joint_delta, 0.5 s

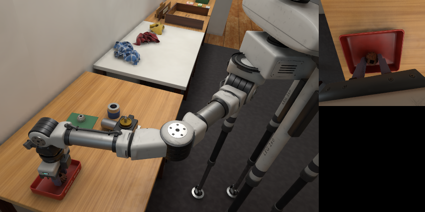R joints -44 85 90 59 -86 -88 -4, 879 167 29, 0 -1 -100, -19 -98 1, 34. Torso joints 620. Base. Camera 661 617 718, -16 -76 -63, -99 12 10

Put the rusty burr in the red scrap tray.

R501498512497495511501490 T502
